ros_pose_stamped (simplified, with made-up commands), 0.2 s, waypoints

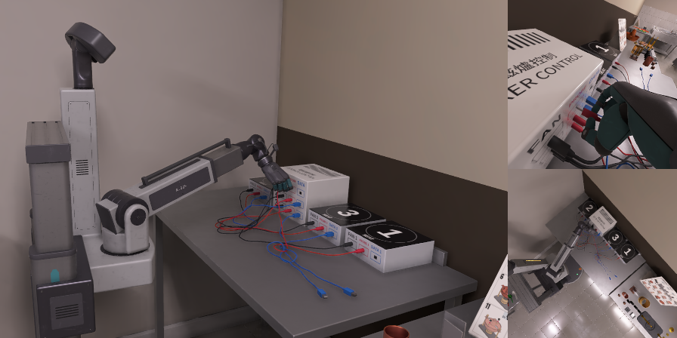R 706 115 122, 35 13 -93, 21 -98 -6, 0, tips 19 36 104, 20 59 104, 7 32 69, -8 29 64, -17 31 56. Base. Camera -189 -1574 683, 40 89 -24, 92 -40 3
pose: {position: {x: 0.7062, y: 0.1153, z: 0.1219}, orientation: {x: -0.977, y: -0.100, z: -0.183, w: 0.050}}
gripper: {position: 0.0000}
thumb: {thumb_x: 0.0188, thumb_y: 0.0357, thumb_z: 0.1041}
index: {index_x: 0.0196, index_y: 0.0589, index_z: 0.1037}
middle: {middle_x: 0.0067, middle_y: 0.0324, middle_z: 0.0695}
ring: {ring_x: -0.0076, ring_y: 0.0286, ring_z: 0.0637}
little: {little_x: -0.0167, little_y: 0.0309, little_z: 0.0559}
base: {forward: 0.0000, left: 0.0000, turn_left: 0.000}

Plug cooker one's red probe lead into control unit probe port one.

pose: {position: {x: 0.7101, y: 0.1155, z: 0.1219}, orientation: {x: -0.977, y: -0.099, z: -0.183, w: 0.050}}
gripper: {position: 0.0001}
thumb: {thumb_x: 0.0202, thumb_y: 0.0420, thumb_z: 0.1009}
index: {index_x: 0.0207, index_y: 0.0512, index_z: 0.0991}
middle: {middle_x: 0.0067, middle_y: 0.0327, middle_z: 0.0695}
ring: {ring_x: -0.0080, ring_y: 0.0289, ring_z: 0.0626}
little: {little_x: -0.0161, little_y: 0.0310, little_z: 0.0573}
base: {forward: 0.0002, left: 0.0001, turn_left: 0.000}
